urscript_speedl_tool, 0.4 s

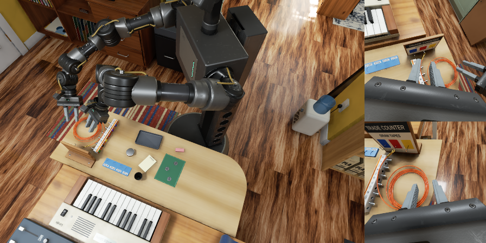R -539 994 573, -1 73 -69, -100 0 1, 35. L -393 888 469, -50 76 -41, -63 0 78, 22. Base. Camera 1054, 3 87 50, 100 -3 0

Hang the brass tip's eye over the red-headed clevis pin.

speedl(in_tool([0.025, 0.000, -0.114, 0.00, 0.00, 0.00]), a=5) # right
rq_move(174) # right
speedl(in_tool([0.004, 0.000, -0.030, 0.00, 0.00, 0.00]), a=5) # left
rq_move(204) # left
set_base([0.000, 0.000, 0.000])
